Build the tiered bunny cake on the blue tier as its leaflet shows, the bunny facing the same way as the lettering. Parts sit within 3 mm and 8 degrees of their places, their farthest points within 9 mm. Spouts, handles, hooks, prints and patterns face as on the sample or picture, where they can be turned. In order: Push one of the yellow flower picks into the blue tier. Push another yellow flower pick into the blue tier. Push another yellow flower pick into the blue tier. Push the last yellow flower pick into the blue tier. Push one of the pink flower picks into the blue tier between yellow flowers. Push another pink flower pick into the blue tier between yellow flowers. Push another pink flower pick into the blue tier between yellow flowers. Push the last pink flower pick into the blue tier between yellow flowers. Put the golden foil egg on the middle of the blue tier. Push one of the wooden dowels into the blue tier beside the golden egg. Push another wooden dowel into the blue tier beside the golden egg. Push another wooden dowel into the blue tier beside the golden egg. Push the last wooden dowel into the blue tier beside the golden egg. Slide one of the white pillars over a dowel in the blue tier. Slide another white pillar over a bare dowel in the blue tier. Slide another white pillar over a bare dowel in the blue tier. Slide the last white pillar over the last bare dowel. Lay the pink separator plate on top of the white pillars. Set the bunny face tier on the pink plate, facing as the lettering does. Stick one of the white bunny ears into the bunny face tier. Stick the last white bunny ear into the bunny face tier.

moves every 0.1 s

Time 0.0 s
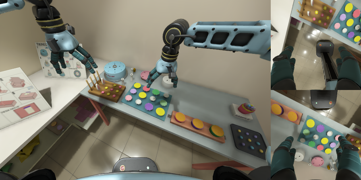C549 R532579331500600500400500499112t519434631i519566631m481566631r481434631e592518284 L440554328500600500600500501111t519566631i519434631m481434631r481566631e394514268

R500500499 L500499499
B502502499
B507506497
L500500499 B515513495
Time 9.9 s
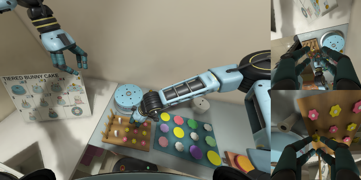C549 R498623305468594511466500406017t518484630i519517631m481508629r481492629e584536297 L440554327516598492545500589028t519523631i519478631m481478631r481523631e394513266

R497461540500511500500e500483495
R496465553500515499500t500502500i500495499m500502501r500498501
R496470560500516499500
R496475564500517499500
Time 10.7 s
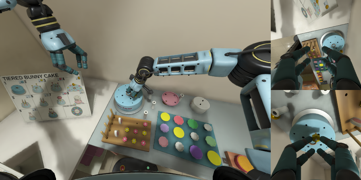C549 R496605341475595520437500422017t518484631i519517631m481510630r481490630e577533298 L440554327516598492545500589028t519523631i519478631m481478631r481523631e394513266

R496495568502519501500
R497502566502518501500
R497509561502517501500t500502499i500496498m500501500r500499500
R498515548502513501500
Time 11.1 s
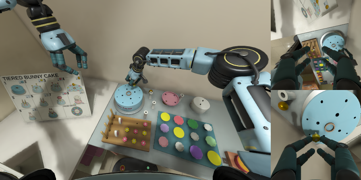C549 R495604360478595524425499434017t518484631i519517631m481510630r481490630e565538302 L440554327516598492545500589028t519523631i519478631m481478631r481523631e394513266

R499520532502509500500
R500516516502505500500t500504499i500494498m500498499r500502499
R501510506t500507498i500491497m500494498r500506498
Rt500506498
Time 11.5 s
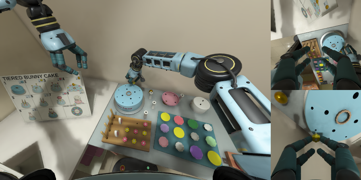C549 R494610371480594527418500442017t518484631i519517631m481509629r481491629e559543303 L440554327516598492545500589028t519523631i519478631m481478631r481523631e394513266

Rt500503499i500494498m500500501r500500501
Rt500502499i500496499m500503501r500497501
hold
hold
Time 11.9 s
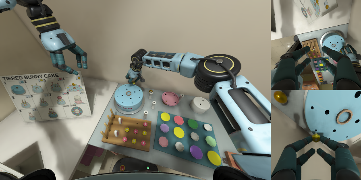C549 R494610371480594528418500442017t518484630i519517631m481510629r481490629e559543303 L440554327516598492545500589028t519523631i519478631m481478631r481523631e394513266

R502501498500498500500
R502501497
R502501497500498501500
R502502498
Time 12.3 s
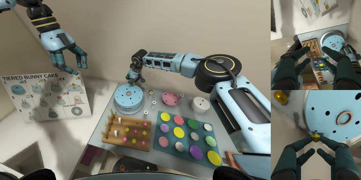C549 R494611371480594527419500441017t518484630i519518631m481510629r481490629e560543303 L440554327516598492545500589028t519523631i519478631m481478631r481523631e394513266

R501504498
R501507499
R501509499
R501508499
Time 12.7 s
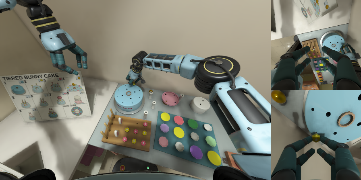C549 R494613371479594527419499441017t518484630i519518631m481510629r481490629e560545303 L440554327516598492545500589028t519523631i519478631m481478631r481523631e394513266

hold
Ri500494499m500499500r500501500
Rt500503499i500493497m500498499r500502499
Rt500504499i500492497m500497499r500503499
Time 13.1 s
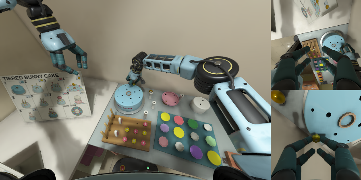C549 R494614371479594527419499441016t518484630i519517631m481509629r481491629e560545303 L440554327516598492545500589028t519523631i519478631m481478631r481523631e394513266

Rt500505499i500491497m500496499r500504499
Rt500504499i500493498m500498499r500502499
Rt500501500i500498500m500501500r500499500
R501500499500501500500t500499500i500501500m500503500r500497500
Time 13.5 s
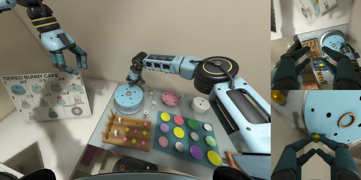C549 R494614371479594527419499441017t518484630i519517631m481508628r481492628e560545303 L440554327516598492545500589028t519523631i519478631m481478631r481523631e394513266

Rt500496500i500504500m500505501r500495501
R501499499t500495500i500505500m500507501r500493501
R501492499t500494500i500506500m500510501r500490501
R500485498500499500500t500497500i500503500m500509501r500491501
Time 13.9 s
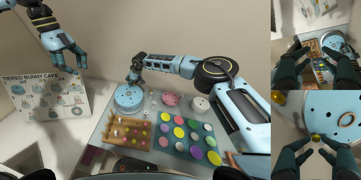C549 R494613371480594527419499442028t518478631i519522631m481516630r481484630e559545303 L440554327516598492545500589028t519523631i519478631m481478631r481523631e394513266

R497483496i500501500m500507501r500493501
R494486493r500495501
R489492490m500503501
R487497489t500500501
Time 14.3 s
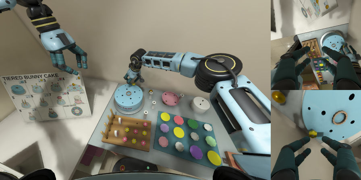C549 R492609369480594527419499441029t518478631i519523631m481521631r481478631e559543303 L440554327516598492545500589028t519523631i519478631m481478631r481523631e394513266

R489503491
R494508494e493501500
R498512497
R501513498
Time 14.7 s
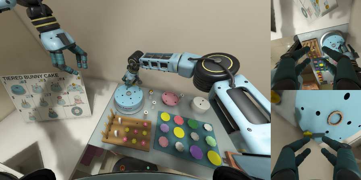C549 R490611367480594527419500441029t518478631i519523631m481522631r481478631e557542303 L440554327516598492545500589028t519523631i519478631m481478631r481523631e394513266

R501514498
R501515499
R501512499t500499499
R501507499
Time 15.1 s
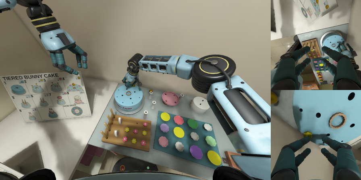C549 R489615367480594527419500441029t518478630i519523631m481522631r481478631e557544303 L440554327516598492545500589028t519523631i519478631m481478631r481523631e394513266

R501499499t500499500
R501493499
R502488499t501498501
R502486499t500500501
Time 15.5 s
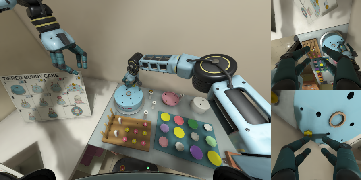C549 R490613367480594527419500441030t519477631i519523631m481522631r481478631e557543303 L440554327516598492545500589028t519523631i519478631m481478631r481523631e394513266

R502489498
Rt500501500
hold
hold
hold
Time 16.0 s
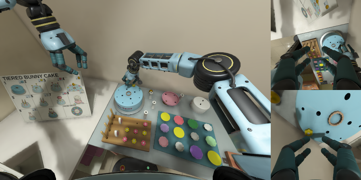C549 R490611367480594527419499441029t519478631i519523631m481522631r481478631e557542303 L440554327516598492545500589028t519523631i519478631m481478631r481523631e394513266

R500497488500495502500
R500496475500489503500
R500494461500484505500
R500495452499480506500
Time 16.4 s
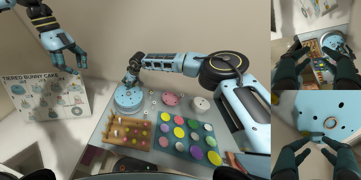C549 R489610361475593525425498434029t519478631i519523631m481522631r481478631e563540302 L440554327516598492545500589028t519523631i519478631m481478631r481523631e394513266

R499495447499478507500
R499496445500477508500
R499497444500477508500
R499497444501477509500
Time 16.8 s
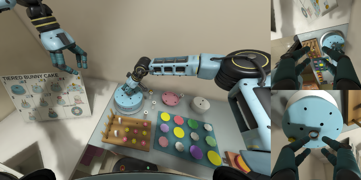C549 R488609345462591518443493418029t519478631i519523631m481522631r481478631e575539300 L440554327516598492545500589028t519523631i519478631m481478631r481523631e394513266

R499498444501477509500
R499500444502477510500
R499502445503477510500
R499503445503478511500e524511491
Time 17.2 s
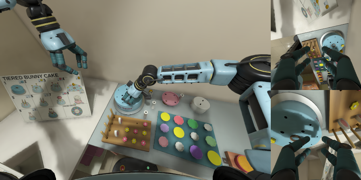C549 R487608327450586509466490407029t519478631i519523631m481522631r481478631e585541297 L440554327516598492545500589028t519523631i519478631m481478631r481523631e394513266

R498505445504478511500
R498507444504479511500
R498511444505479512500
R499515445505480512500
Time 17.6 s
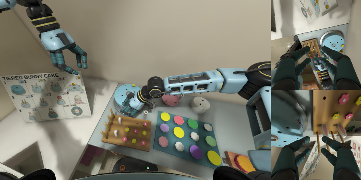C549 R486610310439579501489493401029t519478631i519523631m481522631r481478631e592545295 L440554327516598492545500589028t519523631i519478631m481478631r481523631e394513266

R499524447506481512500
R499531451506483511500
R499534463504487509500
R499532475502491506500e500521500
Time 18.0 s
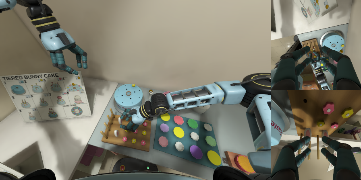C549 R485619295430571493509499400029t519478631i519523631m481522631r481478631e595553293 L440554327516598492545500589028t519523631i519478631m481478631r481523631e394513266

R500523488e498513501
Re496504502
hold
hold
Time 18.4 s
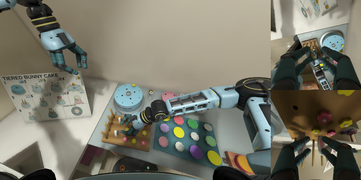C549 R485625292429569490513500401029t519478631i519523631m481522631r481478631e595556293 L440554327516598492545500589028t519523631i519478631m481478631r481523631e394513266

hold
hold
R500506498501499500500
R500513498501498500500
R500516498
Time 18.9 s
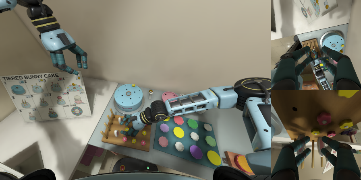C549 R485626292429570490514500401029t519478631i519523631m481522631r481478631e594557293 L440554327516598492545500589028t519523631i519478631m481478631r481523631e394513266

R501515499
hold
R501505499
hold
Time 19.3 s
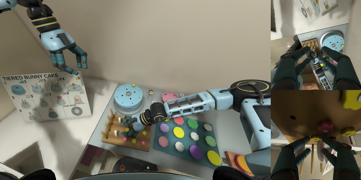C549 R485630292429569489515501401029t519478631i519523631m481522631r481478631e593559293 L440554327516598492545500589028t519523631i519478631m481478631r481523631e394513266

hold
Rt500505500i500496500m500495500r500504500
hold
Rt500505500r500504500
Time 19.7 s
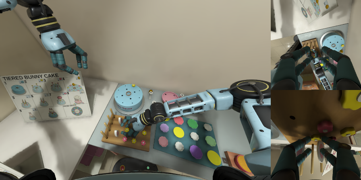C549 R485630292429570489515500401024t519481631i519522631m481518631r481481631e593559294 L440554327516598492545500589028t519523631i519478631m481478631r481523631e394513266

Rt500504500i500495500m500496500r500504500
Rt500501500r500504500
Ri500495500
Rt500503499i500497499m500498499
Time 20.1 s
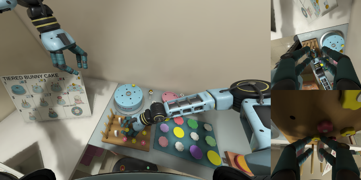C549 R485630292429570489515500401022t519482631i519520631m481515631r481485631e593559294 L440554327516598492545500589028t519523631i519478631m481478631r481523631e394513266

Rt500507497i500491497m500492497r500507497
Rt500511496i500485495m500486495r500512495
Rt500511496i500484494m500486495r500513495
Ri500484494m500491496
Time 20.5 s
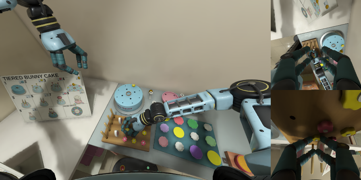C549 R485630292429570489515500401017t519485630i519518631m481506628r481493627e593559294 L440554327516598492545500589028t519523631i519478631m481478631r481523631e394513266

Rm500495498r500505498
Rt500507498i500487496m500497499r500503499
Rt500506498i500489496m500499499r500501499
Rt500505499i500491497m500500499r500501500
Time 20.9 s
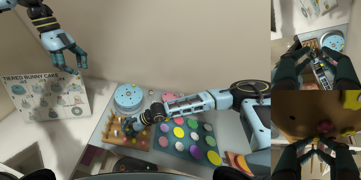C549 R485630292429570489515500401015t519486630i519517630m481506628r481493628e593559294 L440554327516598492545500589028t519523631i519478631m481478631r481523631e394513266

Rt500504499i500493498m500501500r500499500
R501499499t500503499i500494498m500501501r500498501
R501496499t500503499m500502501
R500492499i500495499r500498501
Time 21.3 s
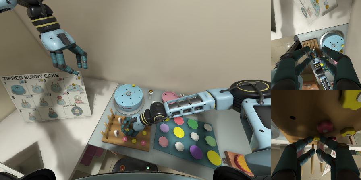C549 R485630292429570490515500401015t519486630i519517630m481508628r481491628e594559293 L440554327516598492545500589028t519523631i519478631m481478631r481523631e394513266

R500486499t500502499i500497499m500503501r500496501
R500479499t500502500r500497501
R499466503i500496499
R497454510500502500500
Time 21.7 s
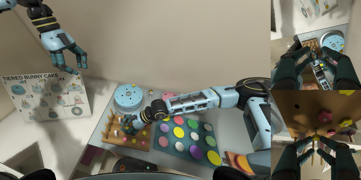C549 R485622292429570490515501401017t519485631i519518631m481510629r481488629e595556293 L440554327516598492545500589028t519523631i519478631m481478631r481523631e394513266

R493450523500504500500e499475500
R489453536500507499500
R486462549500510499500
R484470556500511500500
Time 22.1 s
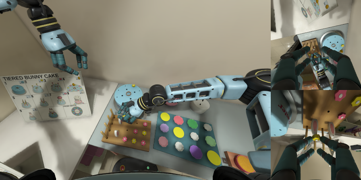C549 R482609304429571495507500400017t519485631i519518631m481510629r481488629e594549294 L440554327516598492545500589028t519523631i519478631m481478631r481523631e393513266

R483478561500513500500
R482484563500513500500i500496499m500501500r500499500
R482489564500514500500t500502499i500497499
R482493565501514501500
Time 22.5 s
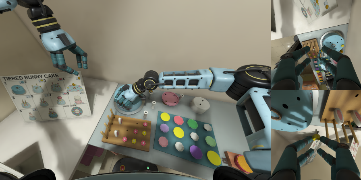C549 R476603325430571504493500400017t519485631i519518631m481511629r481488629e587548297 L440554327516598492545500589028t519523631i519478631m481478631r481523631e394513266

R482498565501514501500i500496499
R482501565501514501500t500503499i500494498m500499500r500501500
R483507564501513501500t500505498i500492497m500496499r500504499
R484510560501513501500i500491497r500505499
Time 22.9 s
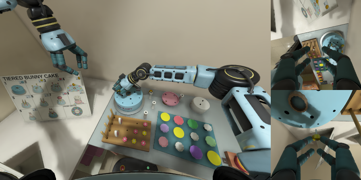C549 R470604346430570514480499402016t519485631i519518630m481509629r481489629e576551301 L440554327516598492545500589028t519523631i519478631m481478631r481523631e394513266

R488515548501511501500t500506498m500496499
R491517534502508501500t500505499i500492498
R496514519t500504499i500493498m500500501r500499500
R499508509i500494499m500502501
